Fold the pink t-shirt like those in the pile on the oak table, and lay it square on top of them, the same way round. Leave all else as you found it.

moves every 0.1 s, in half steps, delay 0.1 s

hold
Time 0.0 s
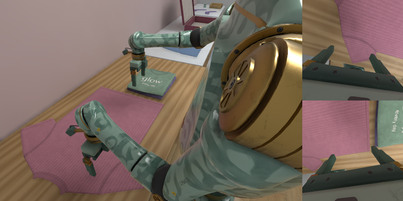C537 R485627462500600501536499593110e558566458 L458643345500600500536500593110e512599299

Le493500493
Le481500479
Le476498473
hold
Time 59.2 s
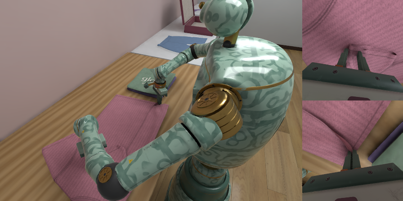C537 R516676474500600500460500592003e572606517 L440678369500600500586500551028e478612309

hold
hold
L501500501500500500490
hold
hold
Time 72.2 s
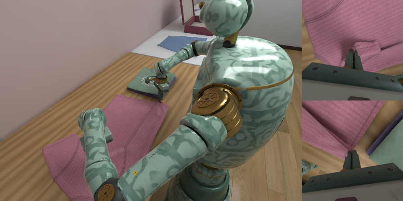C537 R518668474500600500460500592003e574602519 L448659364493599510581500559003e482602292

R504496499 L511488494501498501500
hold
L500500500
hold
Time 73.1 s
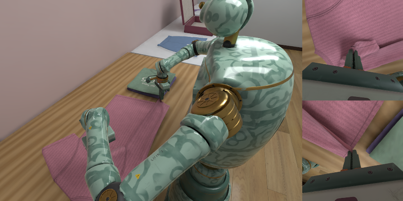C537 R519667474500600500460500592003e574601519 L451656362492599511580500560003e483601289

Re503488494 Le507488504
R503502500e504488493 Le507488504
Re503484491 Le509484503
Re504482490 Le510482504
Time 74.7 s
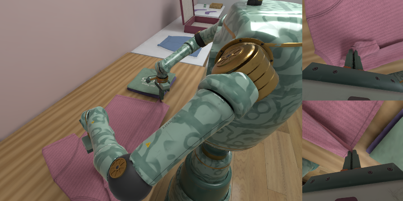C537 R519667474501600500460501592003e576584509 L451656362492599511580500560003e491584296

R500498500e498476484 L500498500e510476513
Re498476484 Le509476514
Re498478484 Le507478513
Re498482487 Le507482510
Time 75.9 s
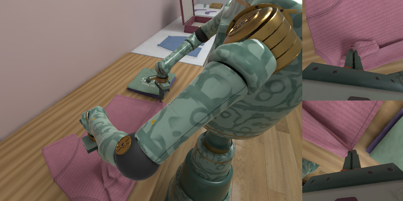C537 R519667474500600500460500592003e574575502 L451656362492599511580500560003e494574302

R504494499499500501500 L508488497501496501500
R508492497499500504500 L517480491503494503500
R514490497497500506500 L527474484506492503500
R517486497496500507500 L534470483507490504500
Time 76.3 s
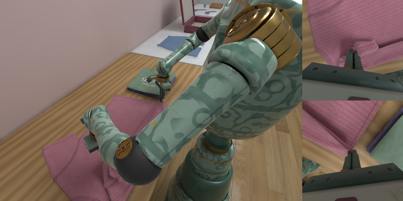C537 R520666474498600499460500592003e576575503 L453654361490599512578500562003e495573299

R517486494494500509500 L541466481507488504500
R518486495496500510500 L544466481506488506500
R518486495496500510500 L548470480506488506500
R520488494496500510500 L548474480507486504500
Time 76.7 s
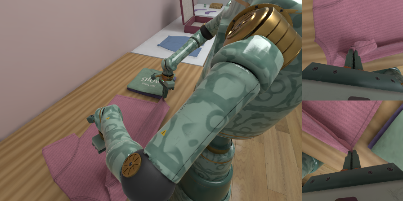C537 R524663473491600496460500592003e582572506 L462646357484597516573500569003e499569288

R521490493496500510500 L548478480507486504500
R521490493494500509500 L551480479506486506500
R521490493496500507500 L553482479506484508500
R521490493497500509500 L553484479506484508500
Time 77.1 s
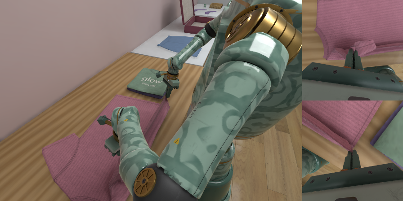C537 R528661472485599493460500592003e588570509 L473642353478596519565500576003e505565279

R521494493497500509500 L556486479506484506500
R521494493496500507500 L556488479506484506500
R523494491496500507500 L555492481504484507500
R523496491497500509500 L555496481503484506500
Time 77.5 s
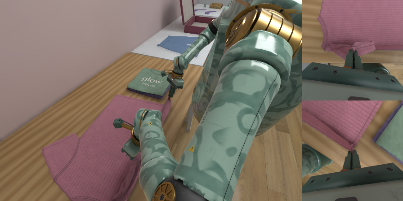C537 R533659470479597490460500592003e594568510 L485639348470593520555500584003e512562272

R523500491497500509500 L555500481504484504500
R521500493496500507500 L558502481503484503500
R521500493497500506500 L558506484501484504500
R521502493497500506500 L556508485501484504500
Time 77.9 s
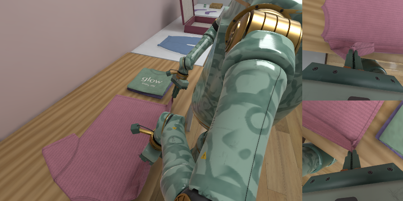C537 R537659468474596488460500591003e599567511 L497639344465592518545499590003e517561268

R520502494497500506500 L552510487501484504500
R518502493497500506500 L548510488500486503500
R514502494499500504500 L539512491500488503500
R511502497500500503500 L530510493501490501500
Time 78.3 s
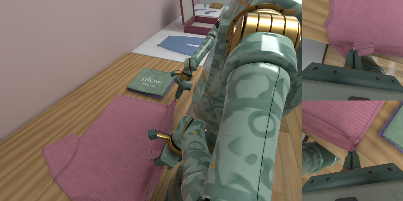C537 R542660466470594486460500591003e603566511 L508641341461591515534500594003e523564267

L517506497
R503500500
hold
hold
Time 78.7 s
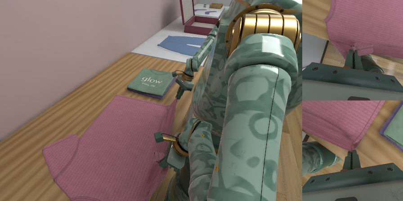C537 R543660466469594486460500592003e605566511 L511642341460591514531499595003e526566267

hold
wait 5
R496500501 L492498500499502499500
R493500502500500497500 L480500503497506497500
R490500504503500494500 L470502505499508496500
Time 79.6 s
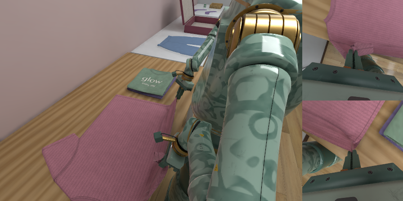C537 R542660466469594486460500591003e605566511 L510642341460591514532500595003e525566267

R489500506504500493500 L465504505497510494500e475486506
R486500506504500493500 L460506506497512494500
R483502506504500493500 L456506508496514493500
R482504507503500491500 L455508509496514493500
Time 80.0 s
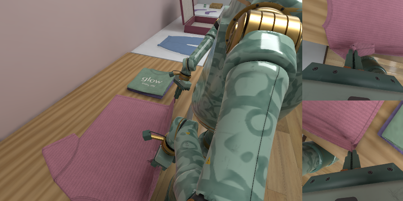C537 R540660467473596488460500591003e601567511 L503643342465592515539500592003e521563268

R483502506503500491500 L453508511496514493500
R483502506506500491500 L453510511497514492500
R483506506506500491500 L455514509496514490500
R480506506504500493500 L456516511494514492500
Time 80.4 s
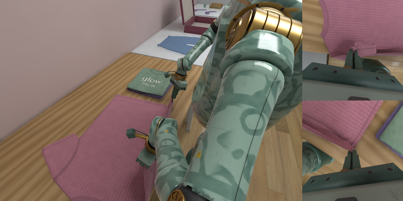C537 R536661469480597491460500592003e596568510 L493645344472595515549501587003e516563271

R482508507504500493500 L455518512496514493500
R483508506503500491500 L458520512496514493500
R485508504503500491500 L458520512494514492500
R483508506503500494500 L459520510493514493500
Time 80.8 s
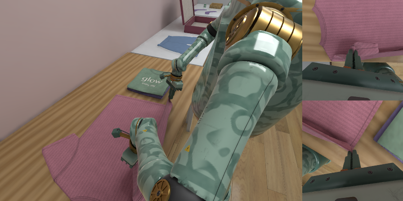C537 R532663470485599493460500592003e591571508 L483650347479597514558500582003e511566275

R485508504503500494500 L459522510493512493500
R486510506503500494500 L461524512494510494500
R485510504503500494500 L461526512494510494500
R486512506504500493500 L461528512493512493500
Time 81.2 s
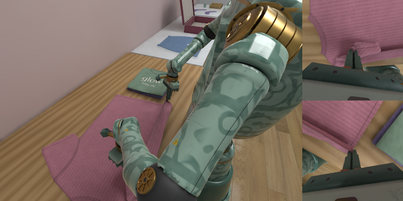C537 R528665471490599495460500592003e586573507 L474655349486598511565501576003e506570282

R487512504503500494500 L462528510493512493500
R486512506503500494500 L462526510493510493500
R486512506503500494500 L462526510494508494500
R487512504 L461528512494508494500
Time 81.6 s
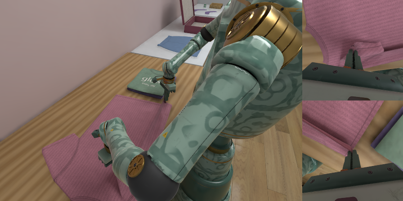C537 R525668472495600497460500591003e582575504 L465661352493599507571500570003e501574292

R489512503503500497500 L463528512491508494500
R489512503503500497500 L466524512493508496500
R490510504503500497500 L472520509494506497500
R493508504503500497500 L477516506496504499500
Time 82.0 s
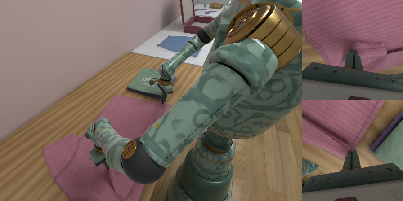C537 R522671473498600499460500591003e578577502 L457667354498600502575500566003e497577303

R494506500 L483512506496504499500
L490506504
hold
hold
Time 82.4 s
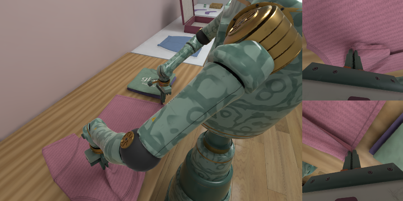C537 R521672474499600500460500591003e576578500 L454670355500600500577501564003e496579309

hold
R500500500499500499500
hold
R496504501 L497506500
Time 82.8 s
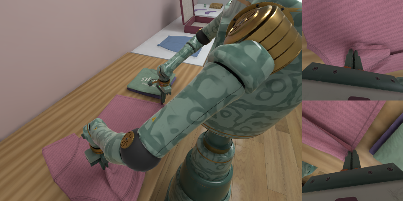C537 R521672474500600500460500592003e576578500 L454670355499600500577501564003e496579309

R494508503 L494514500501502499500
R492512503 L493518502
R489514503 L492520503500502500500
R489514503 L492520503
